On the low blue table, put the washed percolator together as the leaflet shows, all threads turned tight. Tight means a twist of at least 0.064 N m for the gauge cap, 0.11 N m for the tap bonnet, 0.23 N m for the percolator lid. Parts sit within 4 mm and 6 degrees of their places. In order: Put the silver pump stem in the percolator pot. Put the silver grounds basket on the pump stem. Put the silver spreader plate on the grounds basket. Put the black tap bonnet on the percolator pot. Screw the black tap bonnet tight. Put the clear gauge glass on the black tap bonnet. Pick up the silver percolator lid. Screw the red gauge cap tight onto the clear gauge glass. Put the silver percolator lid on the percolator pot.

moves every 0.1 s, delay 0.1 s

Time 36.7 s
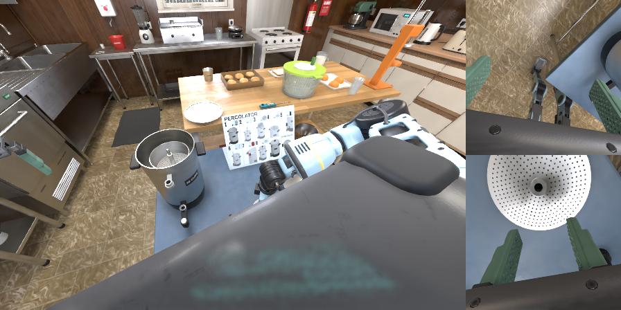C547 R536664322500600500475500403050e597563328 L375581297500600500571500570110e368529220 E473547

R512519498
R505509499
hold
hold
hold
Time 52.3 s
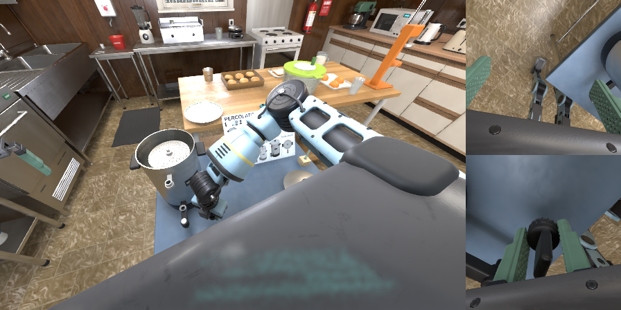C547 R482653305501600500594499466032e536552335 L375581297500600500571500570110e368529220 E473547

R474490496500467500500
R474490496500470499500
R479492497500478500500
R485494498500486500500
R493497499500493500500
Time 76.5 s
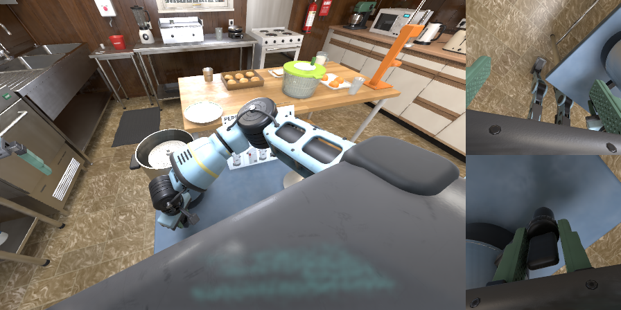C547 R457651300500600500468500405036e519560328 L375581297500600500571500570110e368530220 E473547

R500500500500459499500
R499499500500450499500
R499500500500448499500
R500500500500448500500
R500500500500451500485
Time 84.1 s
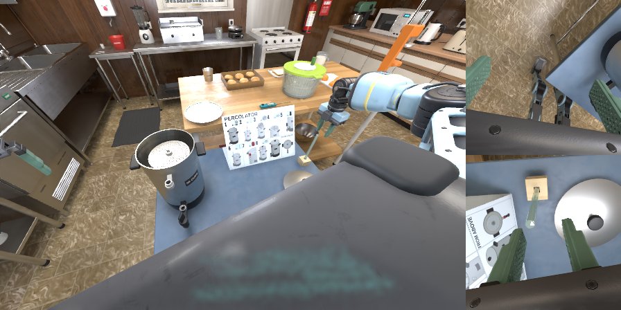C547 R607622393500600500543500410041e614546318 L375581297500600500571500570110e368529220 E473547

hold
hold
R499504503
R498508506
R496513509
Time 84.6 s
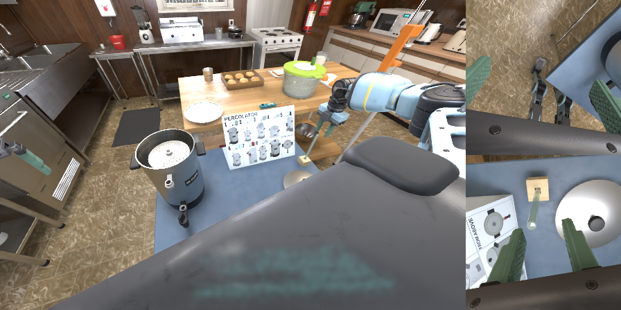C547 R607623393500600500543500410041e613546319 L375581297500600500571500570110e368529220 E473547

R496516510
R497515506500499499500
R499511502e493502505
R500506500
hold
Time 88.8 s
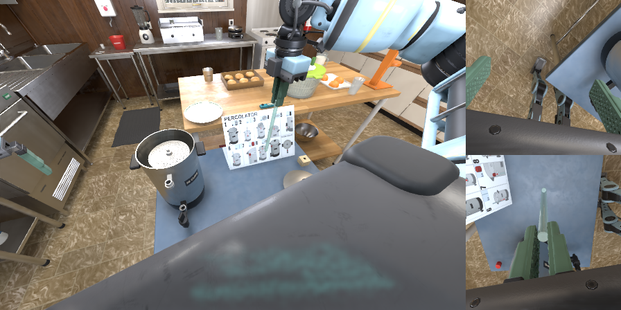C547 R530561352500600500543500410011e598516322 L375581297500600500571500570110e368530220 E473547

R454480475
R454481476
R453482476e461477502
R453482476e461477499
R453482476e459480498
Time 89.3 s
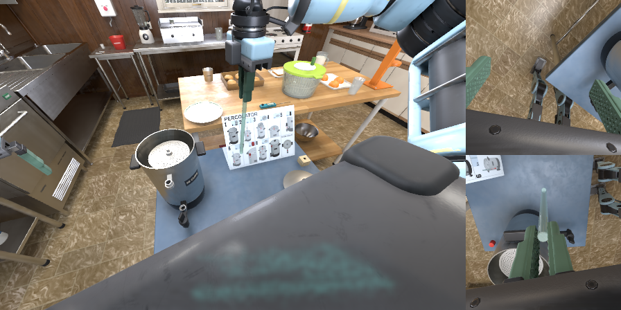C547 R507551340500600499543499410011e581507325 L375581297500600500571500570110e368529220 E473547

R452485475e456483497
R452486475e455484494
R452487476
R452490476
R451493475
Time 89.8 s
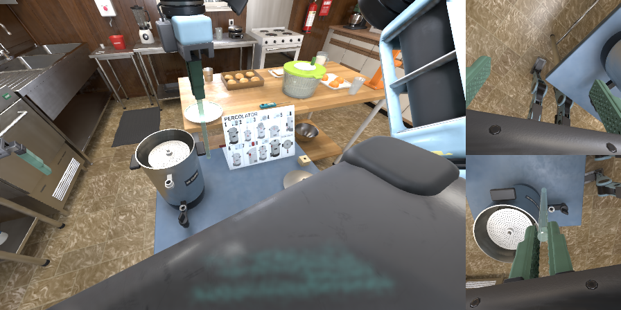C547 R478542325500600500543499410011e552497321 L375581297500600500571500570110e368530220 E473547

R451499475
R453506477e456499486
R462514482e466502489
R474520488
R487522495500500501500
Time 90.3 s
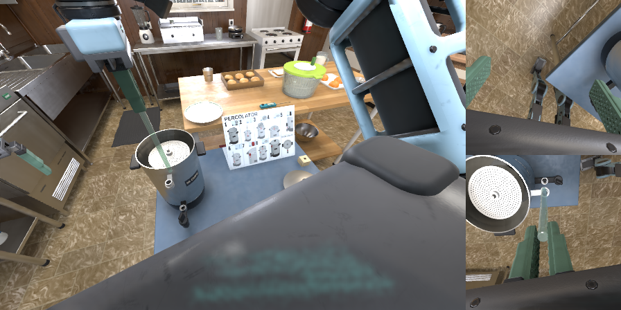C547 R456544314500600500543499410011e533496316 L375581297500600500571500570110e368529220 E473547

R496517499
R501509500
R501503500
hold
hold
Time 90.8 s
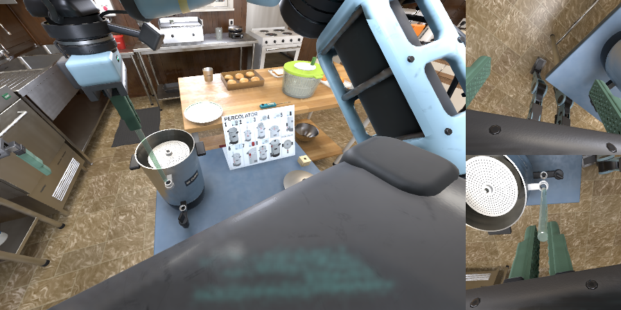C547 R453551312500600500543500410011e530499316 L375581297500600500571500570110e368529220 E473547

hold
R501502500501500500500
R502504500501500499500
R501504500
R500505500
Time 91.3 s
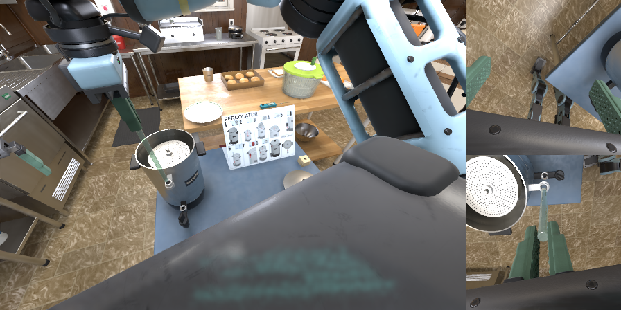C547 R453552312500600501543500410011e530499317 L375581297500600500571500570110e368529220 E473547

R500505500
R500505500
R500505500
R500505500
R500505501
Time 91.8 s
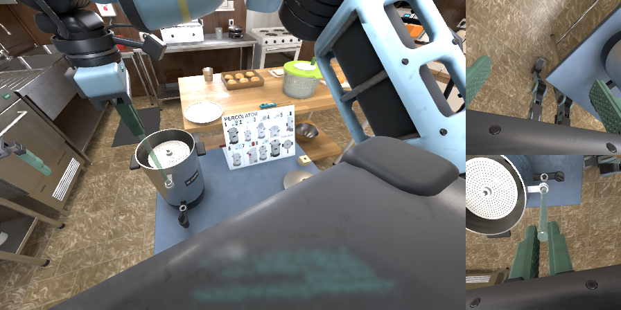C547 R453555312500600500543500410011e530500317 L375581297500600500571500570110e368529220 E473547

R500504500
R500503500
hold
hold
hold
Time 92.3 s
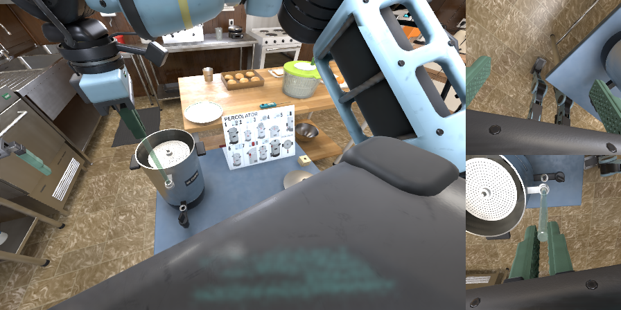C547 R453557312501600500543500410011e530500318 L375581297500600500571500570110e368529220 E473547

R500505500
R500512500
R500522500
R500531500
R500537501e498511506
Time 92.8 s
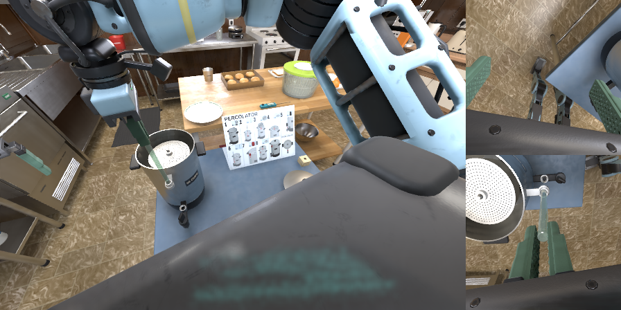C547 R453566312501600501543500410011e529504320 L375581297500600500571500570110e368529220 E473547

R500539501
R500539500
R500541500
R499540501501500500500
R499538500
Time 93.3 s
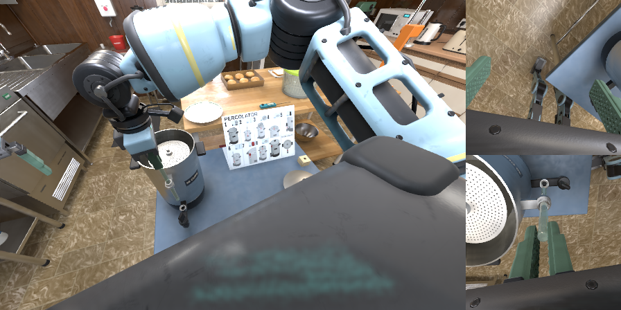C547 R453586313501600500543500410011e527511323 L375581297500600500571500570110e368530220 E473547

R500534500
R500529500
R500521500
R500514500
R500510500
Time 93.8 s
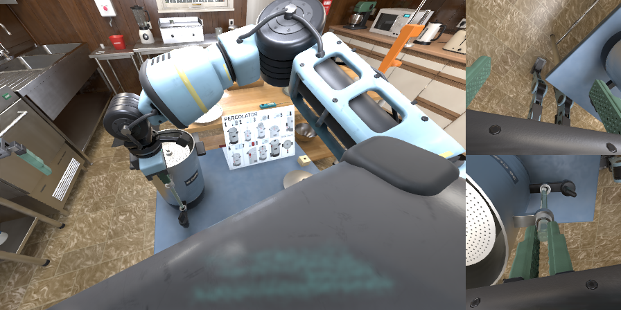C547 R453601312501600501543501410011e524519325 L375581297500600500571500570110e368529220 E473547

R500508501
R500505501
hold
hold
hold
R500499500500500500529
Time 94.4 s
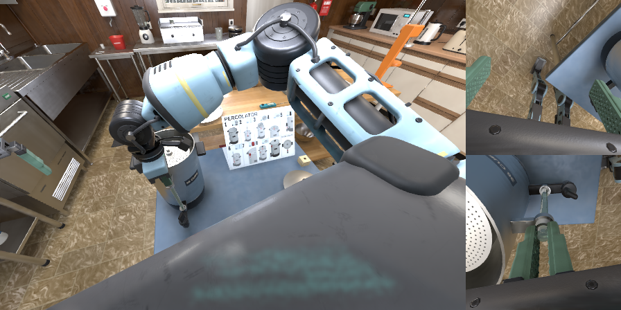C547 R453604313501600501543500410011e523521326 L375581297500600500571500570110e368529220 E473547

hold
hold
hold
hold
hold
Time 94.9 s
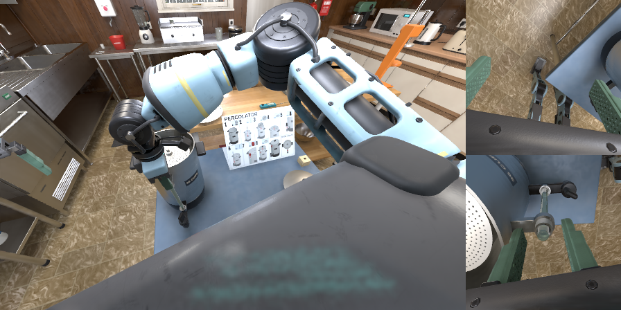C547 R453604313501600501543500410040e523521326 L375581297500600500571500570110e368530220 E473547

hold
hold
R500492500e501492497
R501482500
R505471502
R513466504
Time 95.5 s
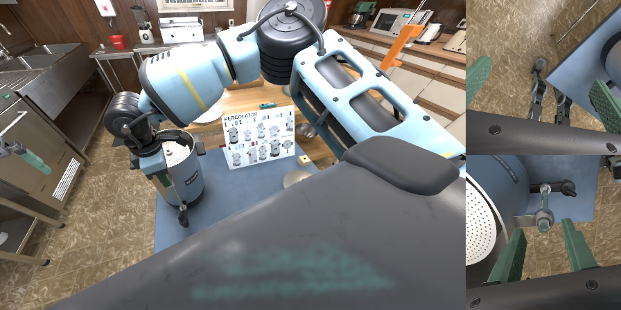C547 R453599313501600501543500410040e524518325 L375581297500600500571500570110e368529220 E473547

R526467510
R538474516
R546484520
R549494522e551495509
R550504523500500500500e551500507
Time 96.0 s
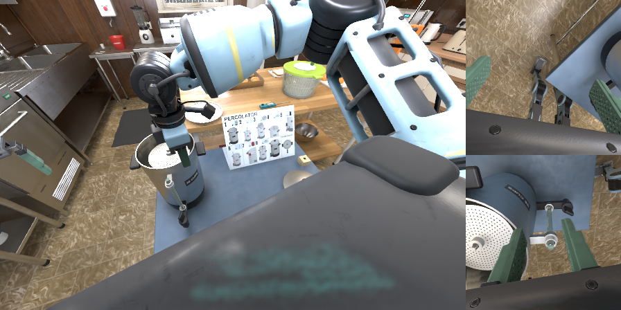C547 R474585322500600501543501410040e548510329 L375581297500600500571500570110e368530220 E473547

R549511523500500500505e549506506
R547515522e546510504
R546522522500500499504e543515504
R545524522e542515501
R544527520500500499504
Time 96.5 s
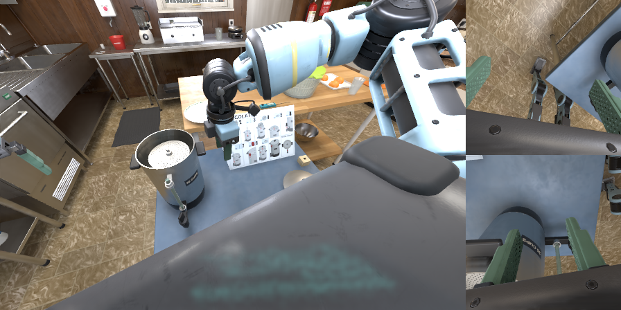C547 R497593333500600501543501410049e569514331 L375581297500600500571500570110e368529220 E473547

R543528519500500500500
R543531518500500500504
R543532517e539531495
R542532515500500500504e538534493
R542533514e535534490
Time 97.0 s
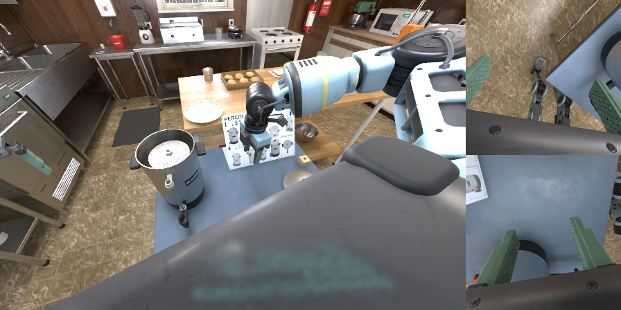C547 R523611343499600500544501410061e595531329 L375581297500600500571500570110e368530220 E473547

R543533513500500499504e534530486
R543532512e531525484
R543533510e529524482
R544534509
R544531509
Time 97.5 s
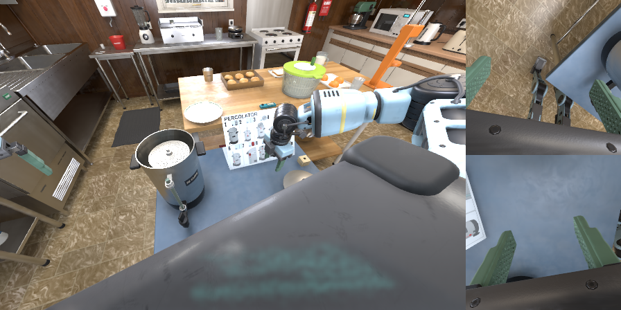C547 R544628349500600500544500410065e609543322 L375582297500600500571500570110e368530220 E473547

R544532507
R545532505
R545532505
R545532505
R545532504
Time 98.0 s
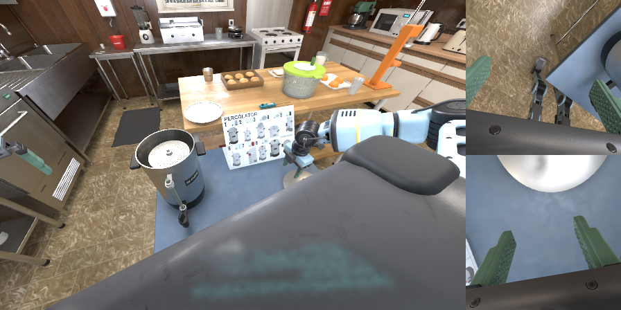C547 R568645353500600500544501410065e620550313 L375582297500600500571500570110e368530220 E473547

R544532503e509510489
R543531503500499500500
R541530502
R530523502500500500500
R518516500
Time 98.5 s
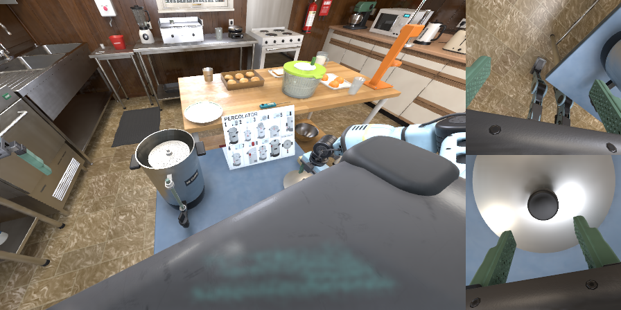C547 R592662354499600500544500410065e624554307 L375581297500600500571500570110e368530220 E473547

R508508500
hold
hold
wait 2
R498503501
R496508502
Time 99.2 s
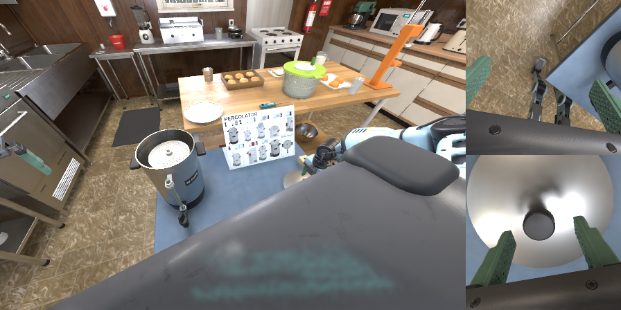C547 R595665354500600500544500410065e624555308 L375581297500600500571500570110e368530220 E473547

R496515503
R497520502
R499518501
R500512500
R500505500e499505500
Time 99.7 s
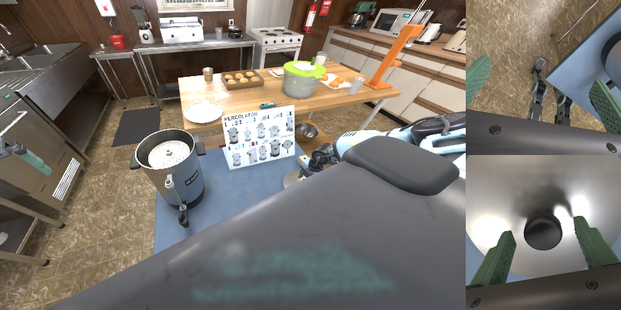C547 R593673355500600500544500410065e619559312 L375581297500600500571500570110e368530220 E473547

hold
R501500500500501499500
R500500500500500499468
R499500500500500500500
hold
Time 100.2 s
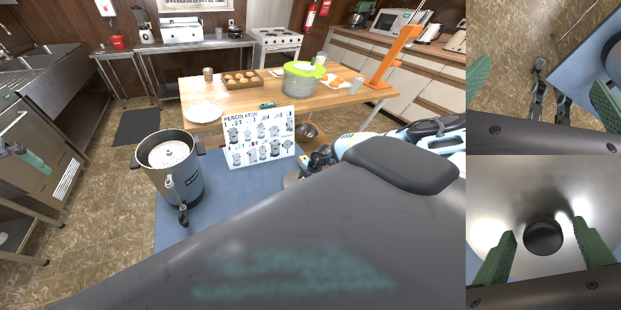C547 R593674355500600500544500410055e619560313 L375581297500600500571500570110e368530220 E473547

hold
hold
hold
R500492500500500500493
R500482500
R498467500500499500500
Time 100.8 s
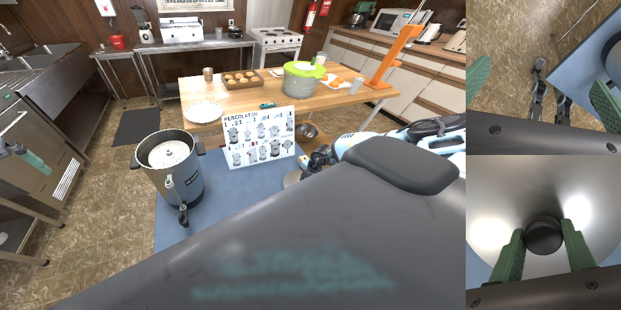C547 R593673355500600500543500410039e619559312 L375581297500600500571500570110e368530220 E473547

R494455499500498500500
R489450498500497500500
R484450497500496500500
R478450497500495500500
R475451498500495500500
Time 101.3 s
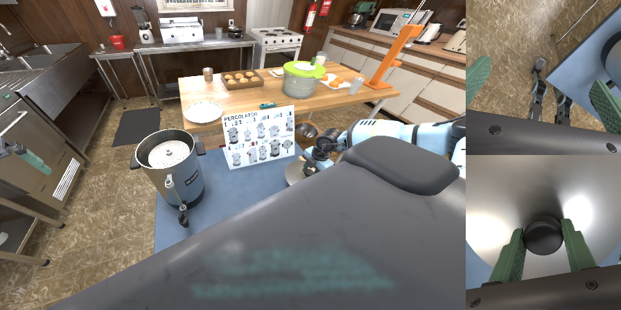C547 R588647354500600501548500413039e628552302 L375581297500600500571500570110e368530220 E473547

R474453497499495500500
R472454495499495500500
R472454493500495500500
R472454492500495500500
R472456491499496501500
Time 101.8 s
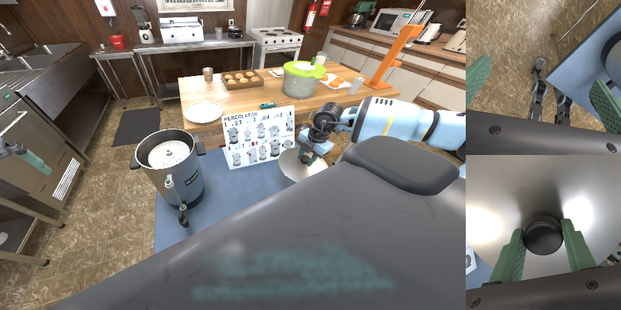C547 R574624352501600501556500417039e629549301 L375581297500600500571500570110e368530220 E473547

R474459491500496501500
R480469493500497500500
R488480495
R494490498
hold
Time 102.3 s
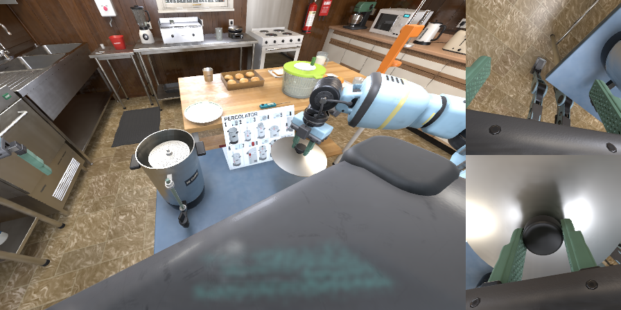C547 R563605348500600500561500421039e626547305 L375581297500600500571500570110e368530220 E473547

hold
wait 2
B499501499
B499504497
B498507494
B497510491
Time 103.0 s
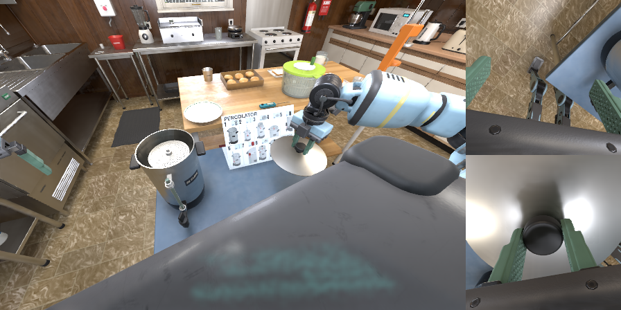C547 R562605348500600500561500421039e626547304 L375581297500600500571500570110e367529220 E473547

B495513489
B494516487
B494518485
B494521482
B493523480
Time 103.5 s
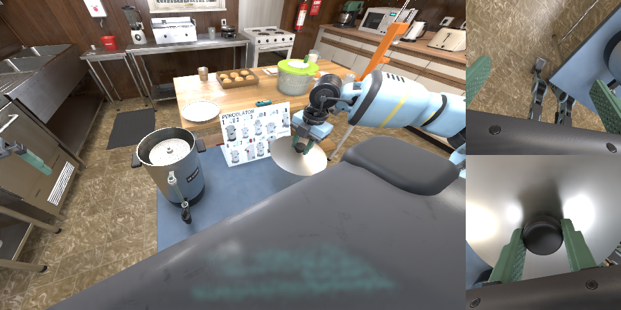C547 R562604348500600500561500421039e626547305 L375581297500600500571500570110e368529220 E473547

B491526479
B491528477
B490530475
B490531473
B489533472
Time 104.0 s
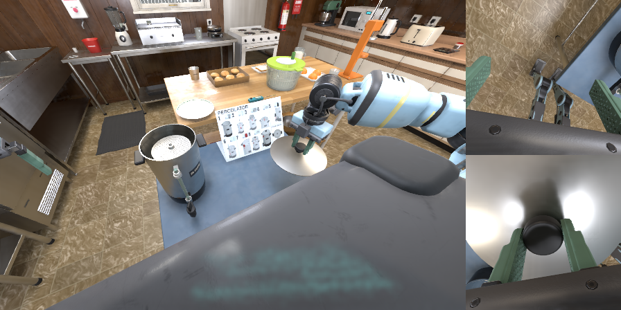C547 R562604348500600500561500421039e626547305 L375581297500600500571500570110e368529220 E473547

B489535471
B489537470
B488538468
B488538467
B488539467
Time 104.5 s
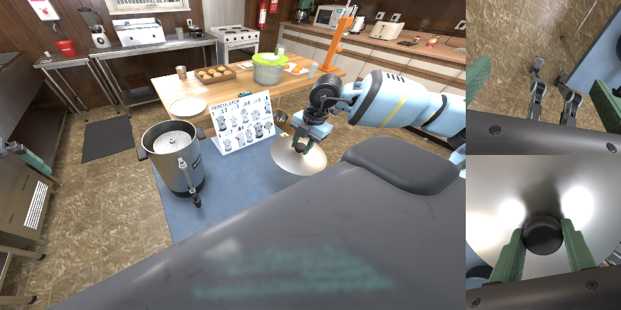C547 R562604348500600500561500421039e626547302 L375581297500600500571500570110e367530220 E473547

B488539467
B487540467
B487540467
B487540467
B488539467
